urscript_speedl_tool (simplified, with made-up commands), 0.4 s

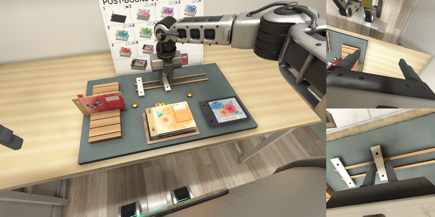R 11 431 454, 0 100 0, 98 0 21, 28. L -324 247 87, 0 100 0, -96 0 -26, 110. Base. Head -15 54. Camera 1247, 0 81 58, 100 0 0

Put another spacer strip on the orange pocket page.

right: speedl(in_tool([0.000, 0.000, 0.001, 0.00, 0.00, 0.00]), a=5)
right: rq_move(255)
left: speedl(in_tool([0.000, 0.000, 0.000, 0.00, 0.00, 0.00]), a=5)
left: rq_move(0)
set_base([0.000, 0.000, 0.000])
set_head([0.00, 0.00])
